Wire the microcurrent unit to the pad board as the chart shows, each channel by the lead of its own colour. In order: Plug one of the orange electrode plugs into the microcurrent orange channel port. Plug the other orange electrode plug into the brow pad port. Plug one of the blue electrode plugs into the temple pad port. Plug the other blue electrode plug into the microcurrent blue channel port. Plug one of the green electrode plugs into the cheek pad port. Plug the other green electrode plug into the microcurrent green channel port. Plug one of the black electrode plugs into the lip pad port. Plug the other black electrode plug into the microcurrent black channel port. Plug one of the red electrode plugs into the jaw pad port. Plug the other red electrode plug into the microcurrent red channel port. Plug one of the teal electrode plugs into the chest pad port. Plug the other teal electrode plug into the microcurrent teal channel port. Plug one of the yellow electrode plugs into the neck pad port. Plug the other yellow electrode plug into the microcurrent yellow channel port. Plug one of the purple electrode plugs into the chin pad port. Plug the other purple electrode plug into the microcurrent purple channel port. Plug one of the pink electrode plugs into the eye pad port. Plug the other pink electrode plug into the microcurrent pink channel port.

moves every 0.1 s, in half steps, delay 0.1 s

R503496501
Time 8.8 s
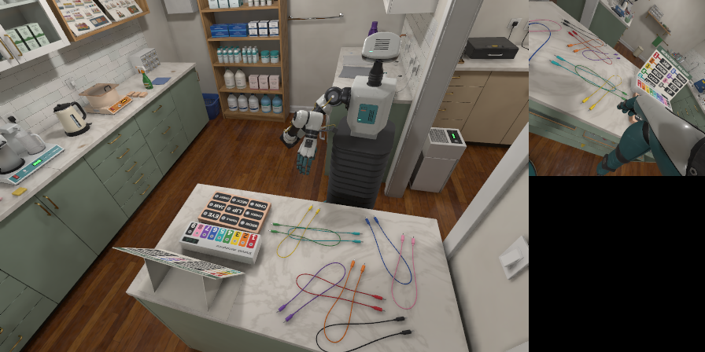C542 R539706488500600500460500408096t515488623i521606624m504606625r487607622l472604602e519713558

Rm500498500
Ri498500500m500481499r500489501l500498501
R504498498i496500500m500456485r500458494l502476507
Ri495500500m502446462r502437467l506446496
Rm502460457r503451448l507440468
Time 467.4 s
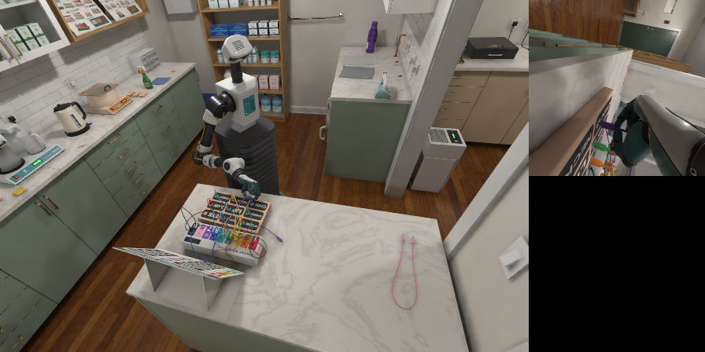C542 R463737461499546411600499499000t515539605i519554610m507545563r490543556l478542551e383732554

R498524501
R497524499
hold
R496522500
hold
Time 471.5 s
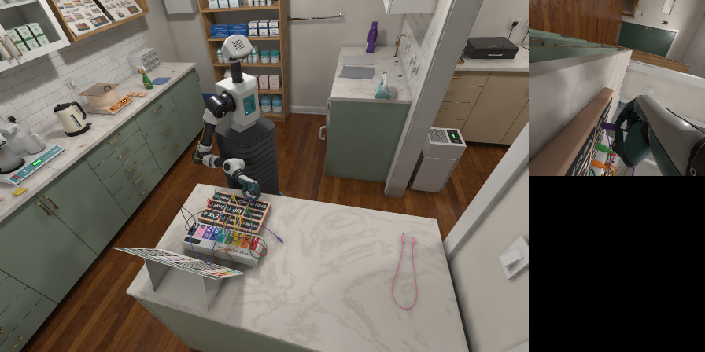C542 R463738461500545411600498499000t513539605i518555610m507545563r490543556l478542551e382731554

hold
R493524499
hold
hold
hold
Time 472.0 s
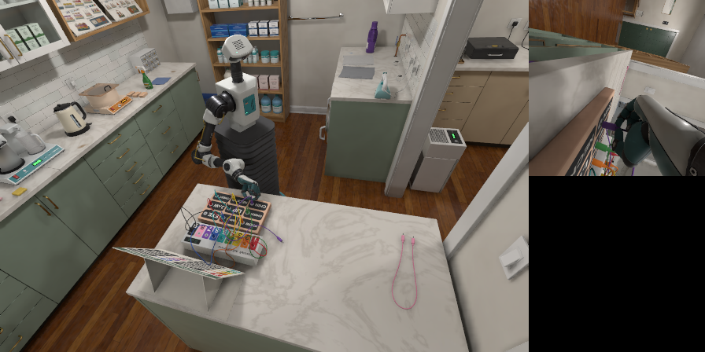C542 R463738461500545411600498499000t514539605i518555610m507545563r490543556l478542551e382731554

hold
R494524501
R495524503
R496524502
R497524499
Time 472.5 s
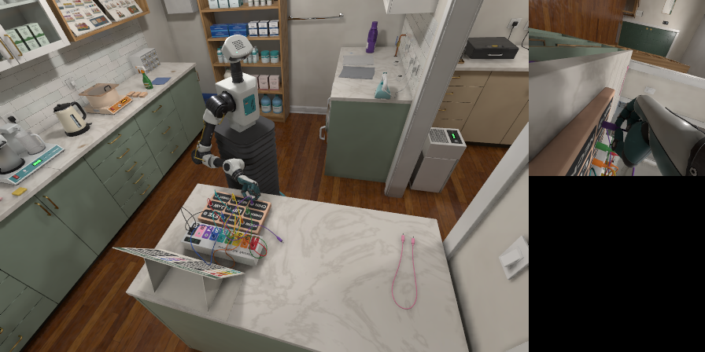C542 R463738461500545411600498499000t514539605i518555610m507545563r490543556l478542551e382732555

R495524498
R492524498
hold
R494518501
R495520503
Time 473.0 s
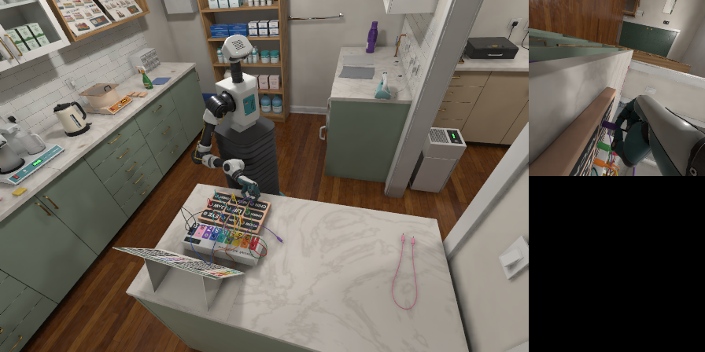C542 R462739461500545411600498499000t515540605i518555610m507545563r490543556l478542551e381731555

R496522502
hold
hold
R500506500501500502500
R496512502504502503500t505512493i504484489m500500501r500500501l500500501
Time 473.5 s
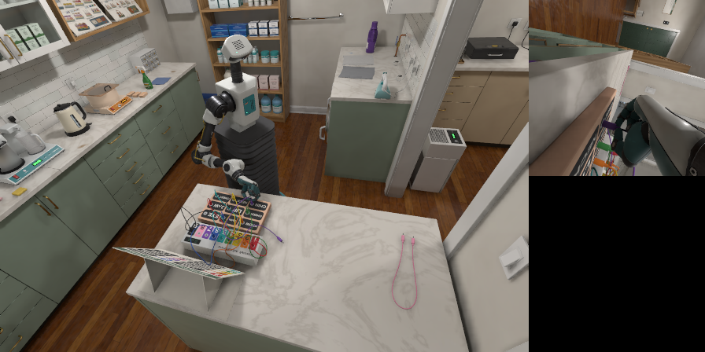C542 R462739461500545411600498499000t515540605i518555610m507545563r490543556l478542551e382731555

Rt504504497i502494494m500499506r500497503l500499503
R497510504t503495501i500504497m500498508r500497506l500499505
R497508504t502493502i499507498m500499506r500499505l501498507
Rt503492503i499506499m500500506r500500504
Rt503493502m500501503l501499503
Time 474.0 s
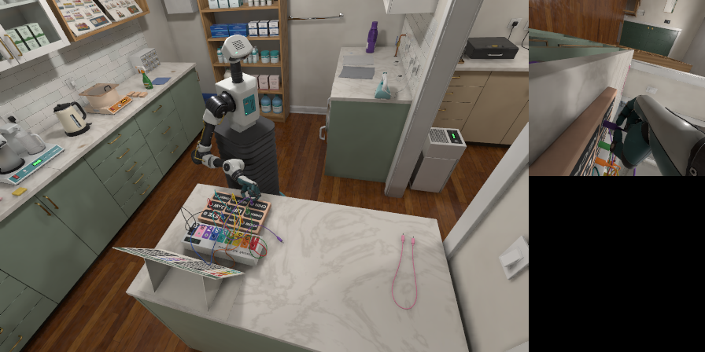C542 R462740461499546411600499498004t517533606i518562607m507543571r490540563l478540558e381731555

R503498501t501498500i500502500m500500502r500500502
Rt500501500i500500501m500500501r500500502l500500501
Ri500499501r500500502
Ri500498500
R503490510r500500501
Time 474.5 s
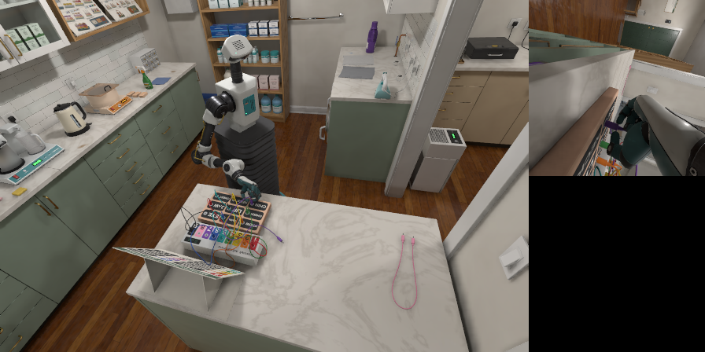C542 R462740461499546411600500498005t518532607i518562608m507543574r490540565l478539560e382731555

R502474524
R503454539
R506436549501502497500
R509430534502510492500
R513436502505520484500
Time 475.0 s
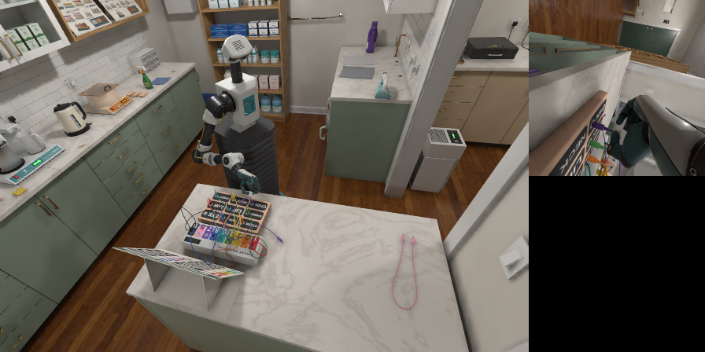C542 R462730469498547412600497496005t518532607i518562608m507543574r490540566l478539560e383733559

R514444472508526477500
R514452458509528475500
R511456457511530474500
R508462461511530474500
R507464467511528474500
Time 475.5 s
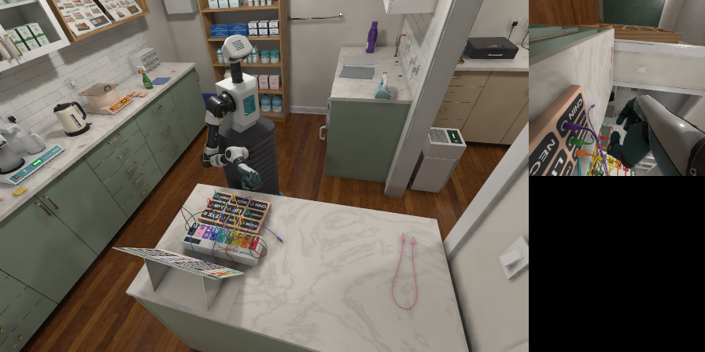C542 R464719461489555417594479473005t518532607i518562608m507543574r490540566l478539560e398737551

R507470467513528474500
R505474468513528474500
R504478466516528475500
R502480467517528477500
R500482468517528477500
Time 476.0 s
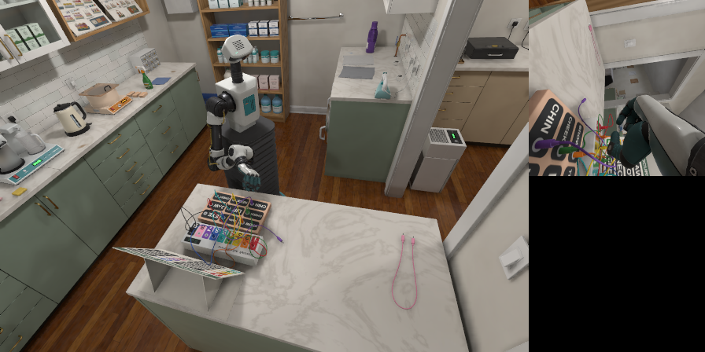C542 R464714453484568428579465449005t518532607i518562608m507543574r490540566l478539560e409737542

R500486470517530477500
R498490471518530479500
R499492473517530481500
R496496472517528481500
R494498473519530480500
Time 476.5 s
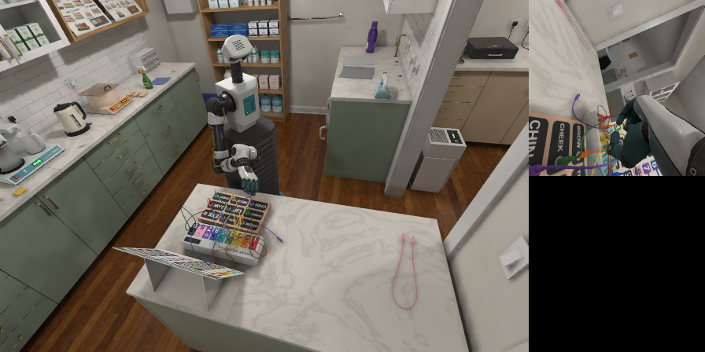C542 R464713446481581444557463427005t518532607i518562608m507543574r490540566l478539560e418734533

R493500474519530480500
R493500479516528484500
R494502485512520489500
R496500493508512493500
R497498499504506498500
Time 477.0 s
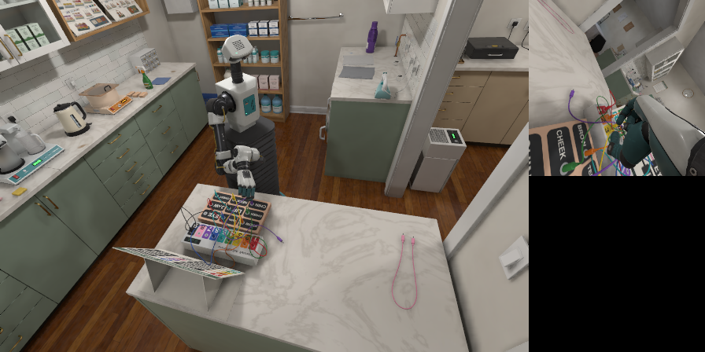C542 R462714441482589459537467413005t518532607i518562608m507543574r490540566l478539560e422731527

hold
hold
hold
hold
B501500500
B506504500
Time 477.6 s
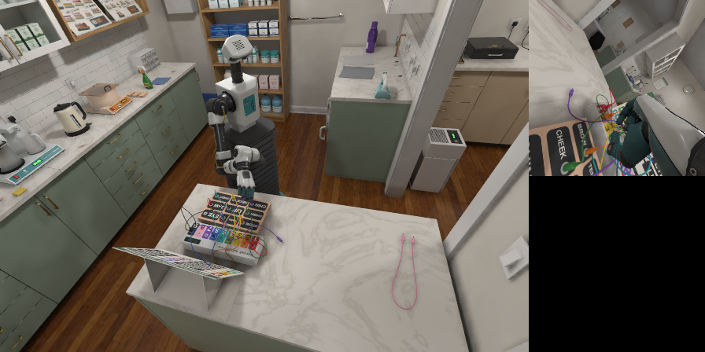C542 R462714441481589459537467413005t518532607i518562608m507543574r490540566l478539560e422731526

B517510501
B529517501
B537521501
B540524501
B540523501
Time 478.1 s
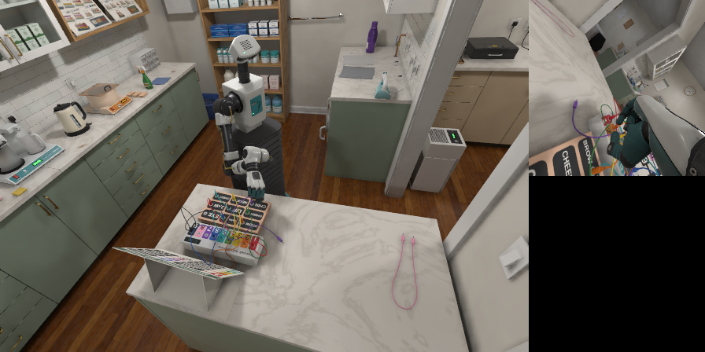C542 R482714436481589459537468413005t518532607i518562608m507543574r490540566l478539560e440731522

B534520501
B525514501
B512507501
hold
hold
